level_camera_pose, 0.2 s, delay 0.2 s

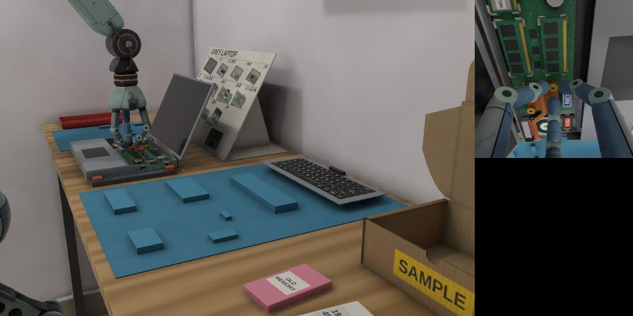R -286 301 1193, -1 100 -1, -99 -1 14, 16, tips 0 -16 146, 14 8 147, -14 8 146. Base. Camera 345, 0 28 96, 100 2 0
R429575548499600499401499514016t500500500i500500500m500500500 B500500500

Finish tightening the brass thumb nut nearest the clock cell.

R429576548500600499403500475016i501500500m500501500
